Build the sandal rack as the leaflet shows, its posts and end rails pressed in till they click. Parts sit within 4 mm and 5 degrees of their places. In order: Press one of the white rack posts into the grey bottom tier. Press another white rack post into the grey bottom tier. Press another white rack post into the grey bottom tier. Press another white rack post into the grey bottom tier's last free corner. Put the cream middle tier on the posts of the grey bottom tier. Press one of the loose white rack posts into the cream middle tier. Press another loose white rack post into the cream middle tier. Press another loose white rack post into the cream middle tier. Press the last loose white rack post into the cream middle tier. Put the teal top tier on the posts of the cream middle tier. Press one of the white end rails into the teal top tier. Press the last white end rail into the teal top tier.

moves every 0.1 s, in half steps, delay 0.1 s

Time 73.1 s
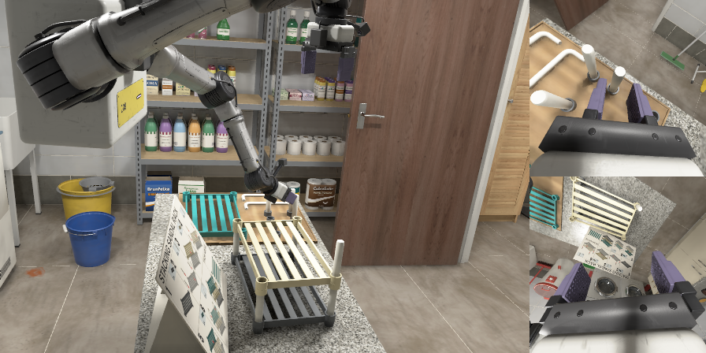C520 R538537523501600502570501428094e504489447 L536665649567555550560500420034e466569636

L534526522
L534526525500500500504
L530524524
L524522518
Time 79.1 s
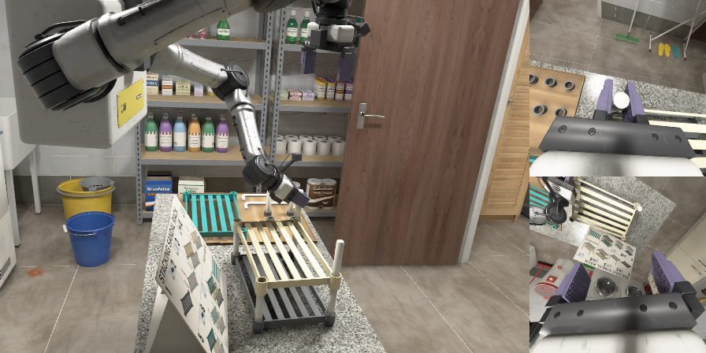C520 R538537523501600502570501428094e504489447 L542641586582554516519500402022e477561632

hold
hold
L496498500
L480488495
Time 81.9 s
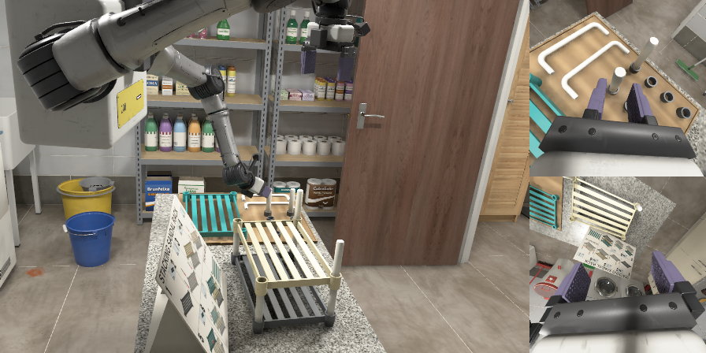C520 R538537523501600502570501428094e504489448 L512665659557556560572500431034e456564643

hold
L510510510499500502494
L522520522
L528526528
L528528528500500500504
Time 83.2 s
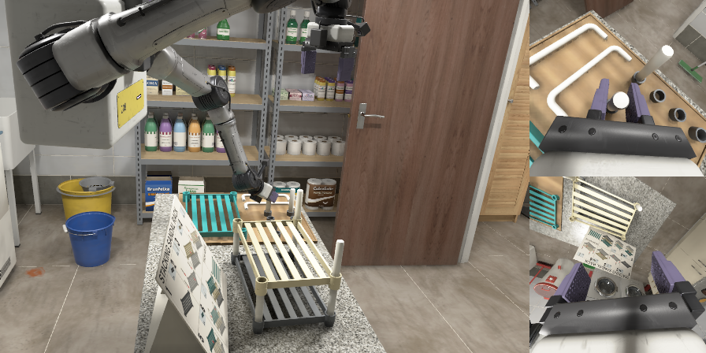C520 R538537523501600502570501428094e504489448 L521673667557557560572500431028e461572637

hold
hold
hold
hold
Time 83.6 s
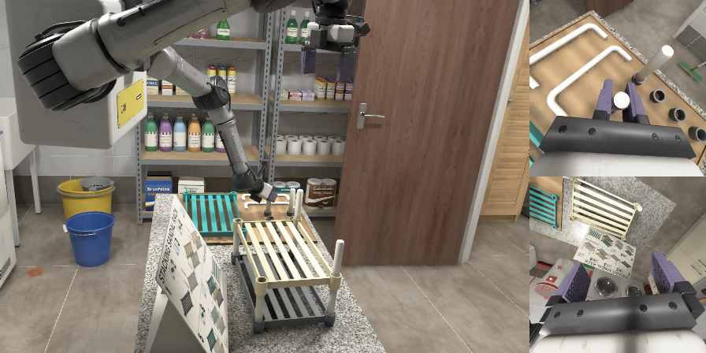C520 R538537523501600502570501428094e504489447 L521673667557557560572500431018e461572637

hold
L500474500e500474512
L499446497
L500422484500508500500
L499414462500516500500
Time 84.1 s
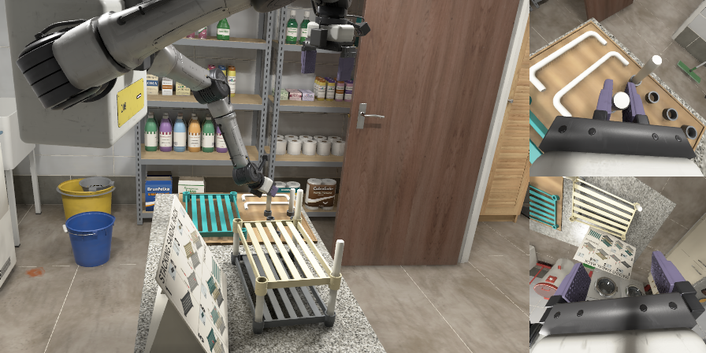C520 R538537523501600502570501428094e504488447 L521665667557556559572500431018e460567640

L501410443500524500500e444438544
L503414430500528500500
L503422419500530500500
L507432407500530500500
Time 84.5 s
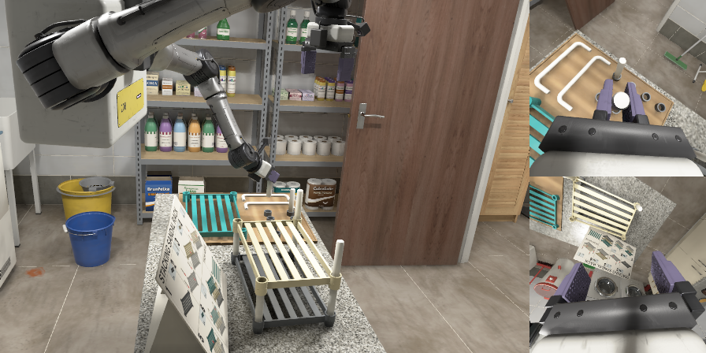C520 R538537523501600502570501428094e504488447 L520647654566557549559500419018e450553649

L510444399500530500500
L512454396500530500500
L515466391498530499500
L517474387498530499500e525498493
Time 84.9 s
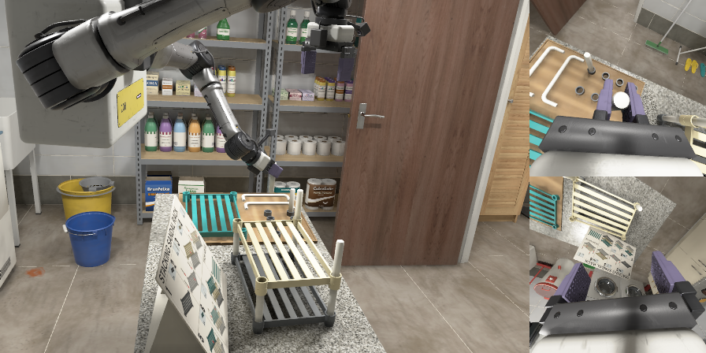C520 R538537523501600502570501428094e504488447 L522635633575557533540501409018e445548651

L516482384500530500500
L515488386500528500500
L511492386500526500500
L509494385500528500500
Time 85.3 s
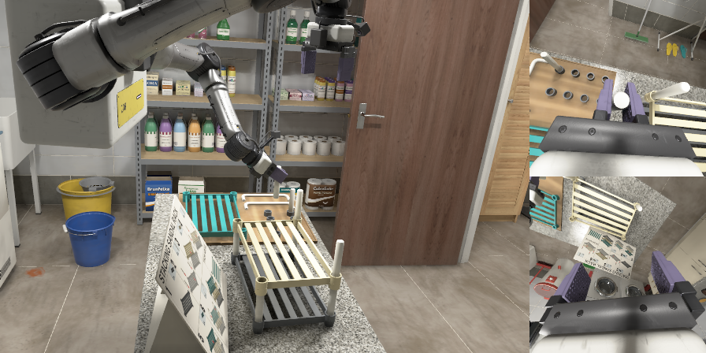C520 R538537523501600502570501428094e504489448 L526632608581557517520500402018e451549649

L504494385500528500500
L502494385500528500500e555516469
L500496384498528499500
L500498384498526499500
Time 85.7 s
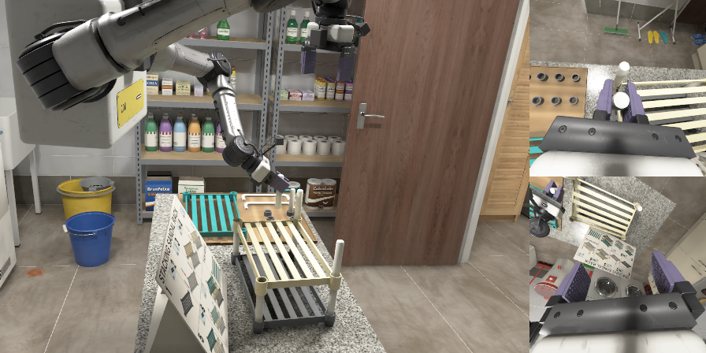C520 R538537523501600502570501428094e504489448 L526630583583556500500501400018e462553644

L493502385500526500500
L488500385500528500500
L488500385500528500500e560518449
L487502386499528502500
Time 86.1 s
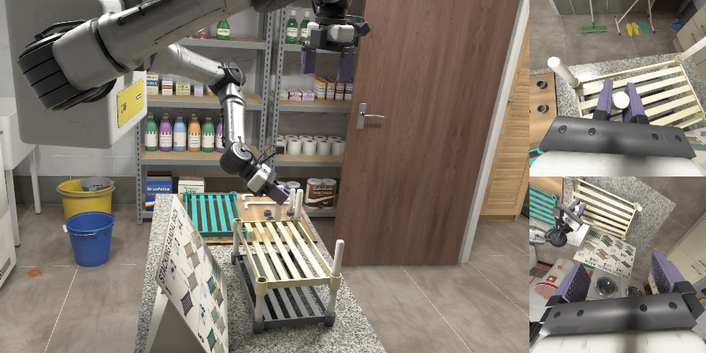C520 R538537523501600502570501428094e504489448 L525630559581556484480500402018e473559635

L483500386500528500500
L476500386500530500500
L467500389500530500500
L459500395499530502500e542520436
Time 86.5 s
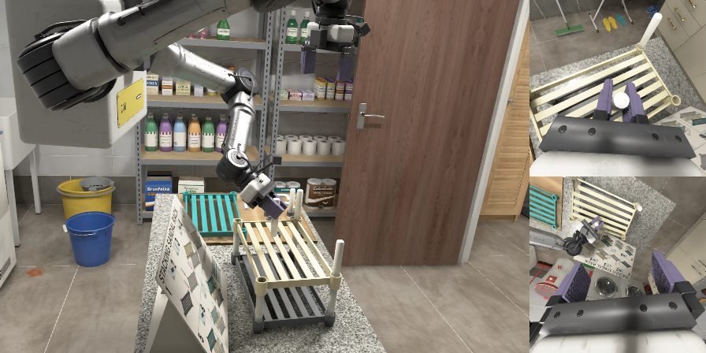C520 R538537523501600502570501428094e504489448 L521630534576556467460501408018e485564623

L448500403499528502500e537518440
L443498414500524500500e529522443
L448498435500520500500
L460498458500514500500
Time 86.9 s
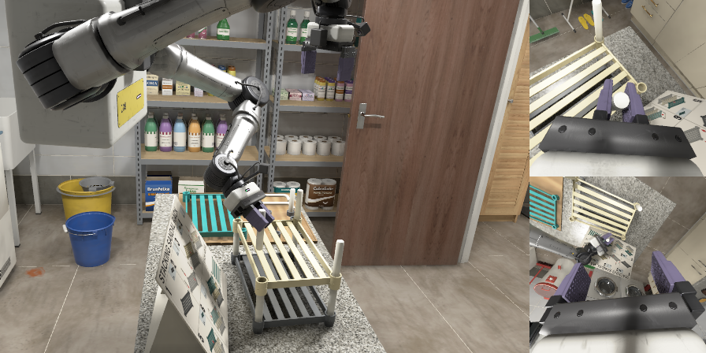C520 R538537523501600502570501428094e504488448 L510630515568556453443500418018e493568610

L479498481
hold
hold
hold
hold
